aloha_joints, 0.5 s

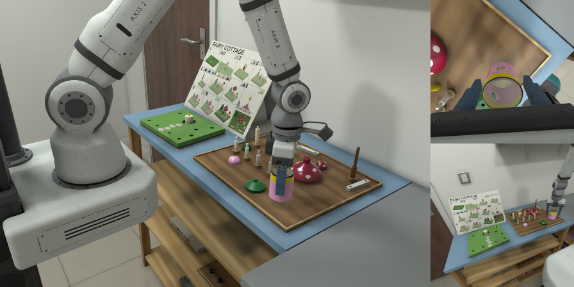R joints 26 34 123 0 23 26, 452 -192 871, 0 0 -100, -78 -62 0, 70. Torso joints 537. Base. Camera -125 -709 1342, 53 73 -44, 81 -58 1
[0.453, 0.591, 2.142, -0.007, 0.407, 0.450, 0.64, 0.537, 0.000, 0.000, 0.000]

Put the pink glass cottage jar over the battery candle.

[0.453, 0.592, 2.142, -0.007, 0.406, 0.451, 0.41, 0.537, 0.000, 0.000, 0.000]
